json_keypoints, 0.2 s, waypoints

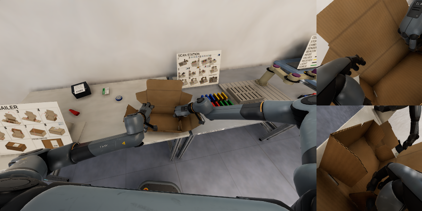R 563 -112 47, 35 0 -94, 0 100 0, 0, tips 16 35 107, 24 50 108, 6 45 62, -14 43 56. L 483 88 113, 18 -2 -98, -98 11 -18, 96, tips 17 35 107, 32 -128 108, 6 -129 109, -20 -129 106. Base. Head 4 50. Camera 126 5 665, 65 4 -76, 6 -100 0
{"right": {"points": [520.7, -111.9, 159.0, 563.2, -121.6, 46.8, 563.1, -101.6, 46.8], "thumb": [16.3, 34.6, 107.2], "index": [24.2, 50.1, 108.5], "middle": [5.6, 45.1, 62.0], "ring": [-13.6, 43.0, 55.9]}, "left": {"points": [461.4, 90.4, 231.6, 425.8, 94.4, 103.2, 539.3, 81.5, 123.7], "thumb": [16.9, 35.5, 107.4], "index": [31.6, -128.1, 108.3], "middle": [5.6, -129.3, 108.8], "ring": [-20.3, -129.0, 105.5]}, "base": [0.0, 0.0, 0.000], "head": [0.064, 0.868]}

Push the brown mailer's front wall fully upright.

{"right": {"points": [520.2, -111.5, 155.0, 561.6, -121.1, 42.4, 561.5, -101.0, 42.4], "thumb": [18.6, 44.8, 102.8], "index": [23.3, 41.8, 102.2], "middle": [5.6, 44.7, 63.4], "ring": [-13.5, 43.0, 55.8]}, "left": {"points": [450.5, 93.9, 216.7, 419.5, 90.2, 87.2, 531.7, 104.1, 111.7], "thumb": [17.0, 35.5, 107.7], "index": [31.2, -128.2, 108.3], "middle": [5.6, -129.3, 108.4], "ring": [-20.6, -129.1, 105.5]}}
